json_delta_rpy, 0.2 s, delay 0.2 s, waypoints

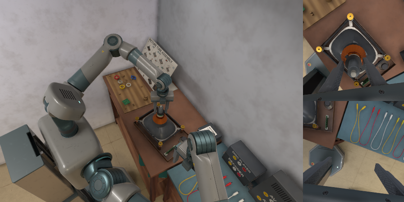R 348 -400 379, 0 0 -100, 0 -100 0, 128. L 558 -1 211, 0 0 -100, 82 -58 0, 57. Base. Camera 54 -508 1144, 42 50 -76, 78 -63 2

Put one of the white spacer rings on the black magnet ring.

{"right": {"position": {"x": 0.0, "y": -0.4, "z": 0.0}, "rotation": {"roll": -0.1, "pitch": 0.0, "yaw": 0.0}}, "left": {"position": {"x": 0.4, "y": 0.0, "z": 12.6}, "rotation": {"roll": -0.2, "pitch": -0.1, "yaw": 0.4}}, "base": {"forward": 0.1, "left": -0.2, "turn_left": -0.1}}
